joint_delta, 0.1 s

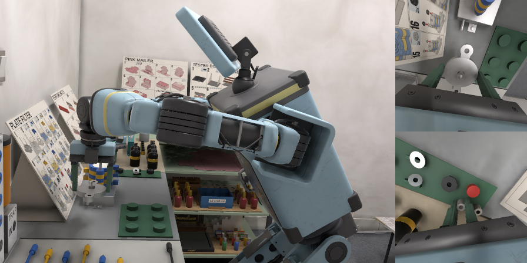R joints 115 50 -88 96 -95 88 -81, 546 -284 17, 0 0 -100, 79 61 0, 17. L joints 136 32 -103 89 -78 85 -35, 566 167 102, 0 0 -100, -100 1 0, 75. Torso joints 334. Base. Camera 467 1206 484, -16 -97 -20, -99 14 9

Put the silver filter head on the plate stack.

R497500498499499497499492 L543465522477542543514490 T501 B500500500
